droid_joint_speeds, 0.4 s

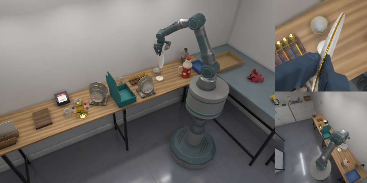R joints 10 23 106 -15 43 -100, 562 -137 1125, 10 -20 -97, -98 -20 -6, 4. Torso joints 295. Base. Camera -160 1522 2283, 37 -63 -68, -87 -50 -1

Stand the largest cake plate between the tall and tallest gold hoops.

[-0.42, -0.13, -0.12, 0.11, 0.23, 1.10, 1.00, 0.000, 0.000, 0.000, 0.000]
